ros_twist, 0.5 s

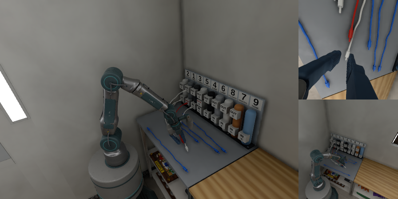R 448 -185 71, 27 -12 -96, 88 -37 29, 21. Base. Camera -30 -898 867, 33 82 -48, 89 -43 -13

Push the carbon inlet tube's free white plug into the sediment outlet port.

twist: {linear: {x: 0.047, y: -0.020, z: -0.087}, angular: {x: 0.00, y: -0.01, z: 0.05}}
gripper: {position: 0.021}
cmd_vel: {linear: {x: 0.000, y: 0.000}, angular: {z: 0.000}}
